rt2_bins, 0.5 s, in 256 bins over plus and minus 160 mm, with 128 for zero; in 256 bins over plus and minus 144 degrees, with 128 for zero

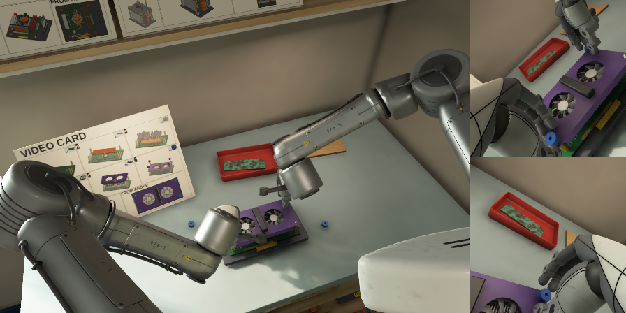R 603 -83 905, -1 -1 -100, 95 -30 0, 24, tips 15 30 134, 25 71 135, 7 71 135, -11 43 71. L 525 97 906, -1 -2 -100, -95 30 1, 23, tips 15 -31 134, 26 -71 135, 7 -71 135, -11 -44 71. Base. Camera 33 224 1734, 67 -19 -72, -31 -95 -3

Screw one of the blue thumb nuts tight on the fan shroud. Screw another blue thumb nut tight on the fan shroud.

0 128 125 127 128 128 171 224 129 132 128 128 124 128 128 124 128 128 128 128 128 126 127 128 128 171 222 129 125 128 128 131 128 128 132 128 128 128 128 128 128 128
